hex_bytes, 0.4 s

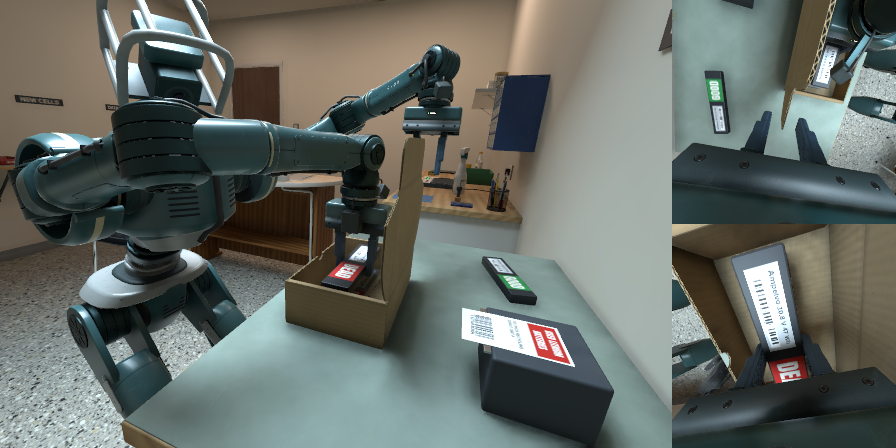R 45 234 533, -1 100 0, 93 1 -38, 48. L 192 58 652, -6 98 -16, -92 1 38, 35. Base. Camera 1153, 1 28 96, 100 -4 0

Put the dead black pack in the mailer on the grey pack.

8017FF96B800800800A85800800800800800800AF2800800800
